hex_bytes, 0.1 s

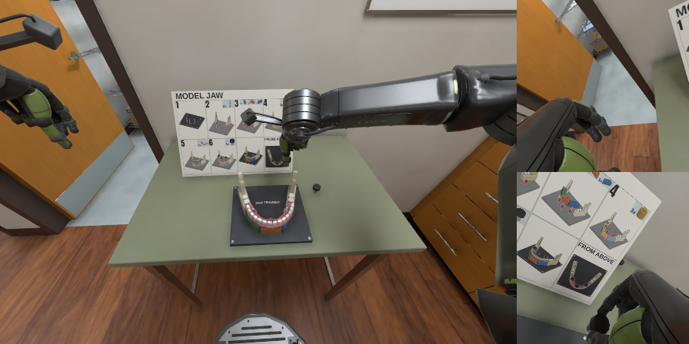R 82 341 409, 1 100 2, 19 -2 98, 10, tips 15 30 125, 15 65 126, 7 45 62, -10 43 56, -22 42 51. L -388 200 312, -1 100 1, 54 2 -84, 40, tips 15 -19 125, 24 -74 126, 6 -74 125, -10 -40 66, -22 -39 59. Base. Head -3 44. Camera 1356, 0 70 72, 100 0 0

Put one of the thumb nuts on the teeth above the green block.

8B76BE7A97F47FE77AFFF8008008008008008008008008008008008008008008007FC7FE801800800800959800800800800800800800800800800800800800800800800800800800800
